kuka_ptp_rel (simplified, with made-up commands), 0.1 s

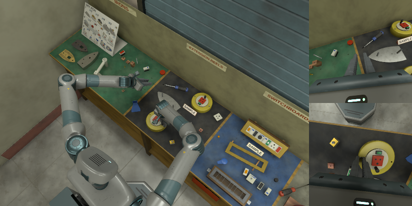R joints 86 -8 -111 71 -87 70 -102, 582 159 53, 0 0 -100, -3 100 0, 12. L joints 82 68 -103 103 -134 35 53, 718 442 132, 70 -9 -71, -12 -99 0, 24. Torso joints 772. Camera 105 -362 1657, 30 38 -88, 71 -70 -6

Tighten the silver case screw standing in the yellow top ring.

R: PTP_REL {A1 0.01, A2 0.02, A3 0.01, A4 0.06, A5 -0.02, A6 -0.01, A7 0.04}
R: GRIP(11.7)
